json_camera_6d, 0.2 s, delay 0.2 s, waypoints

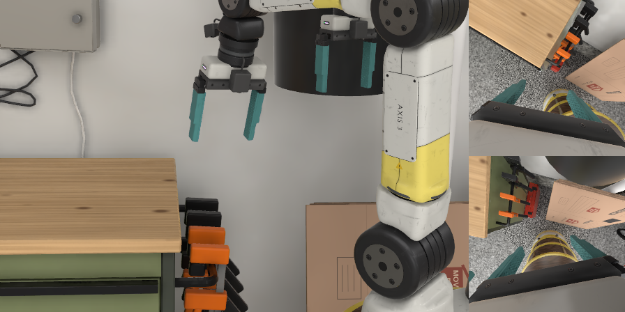R 232 -153 1650, -2 96 27, 85 -12 51, 110. L -23 -43 1446, -16 88 44, 91 -3 41, 99. Camera 1566, 3 -96 -27
{"right": {"position": [0.232, -0.153, 1.650], "rotation": [-0.525, -0.239, 0.817, 0.851, -0.121, 0.511], "gripper": 0.110}, "left": {"position": [-0.023, -0.043, 1.446], "rotation": [-0.375, -0.467, 0.801, 0.912, -0.032, 0.408], "gripper": 0.099}}

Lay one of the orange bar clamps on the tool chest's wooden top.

{"right": {"position": [0.232, -0.153, 1.651], "rotation": [-0.525, -0.241, 0.817, 0.851, -0.120, 0.511], "gripper": 0.110}, "left": {"position": [-0.012, -0.011, 1.490], "rotation": [-0.302, -0.535, 0.789, 0.936, -0.009, 0.352], "gripper": 0.099}}
